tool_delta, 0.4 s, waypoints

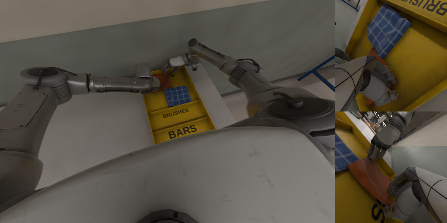R 4 625 627, -43 89 16, -88 -38 -28, 32, tips 15 27 134, 26 74 135, 7 75 135, -11 44 71. L -123 633 471, -49 85 21, -85 -42 -31, 13, tips 16 -36 134, 26 -65 135, 7 -65 135, -11 -43 71. Base. Camera 1462, 0 90 43, 100 0 0

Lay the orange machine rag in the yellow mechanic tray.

R500495498500500500501t500500500i500500500m500500500r500500500 L500500502500500500502t500500500i501495501m500500500r500500500 B500500500
